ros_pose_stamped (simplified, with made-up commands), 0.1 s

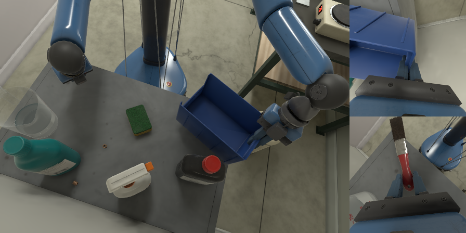R 526 -175 959, -33 -31 -89, -68 74 0, 30. L 691 415 1033, 29 -24 -93, 56 82 -4, 7. Camera 871 139 1564, -38 6 -92, -13 99 12
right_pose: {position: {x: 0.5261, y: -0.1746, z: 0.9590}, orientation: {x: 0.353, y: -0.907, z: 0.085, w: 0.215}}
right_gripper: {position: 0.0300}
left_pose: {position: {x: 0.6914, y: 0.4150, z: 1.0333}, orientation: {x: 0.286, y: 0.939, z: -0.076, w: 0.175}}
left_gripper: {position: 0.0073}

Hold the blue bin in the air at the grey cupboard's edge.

right_pose: {position: {x: 0.5381, y: -0.1669, z: 0.9705}, orientation: {x: 0.335, y: -0.922, z: 0.082, w: 0.177}}
right_gripper: {position: 0.0000}
left_pose: {position: {x: 0.6677, y: 0.3958, z: 1.0329}, orientation: {x: 0.271, y: 0.942, z: -0.077, w: 0.184}}
left_gripper: {position: 0.0004}
